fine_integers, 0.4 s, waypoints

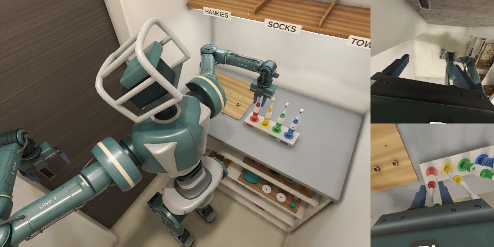R -42 -526 166, 0 0 -100, -99 -10 0, 32. L 311 402 250, 0 0 -100, 0 -100 0, 110. Base. Camera -375 241 943, 51 -40 -76, -69 -72 -9
-4174,-52596,16578,23329,-21031,-91,3202,31132,40192,25008,31414,28,25,11000,0,0,0

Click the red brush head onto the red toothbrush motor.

-4518,-47996,17926,23391,-21079,126,7034,31137,40195,24989,31413,27,25,11000,-54,38,-2
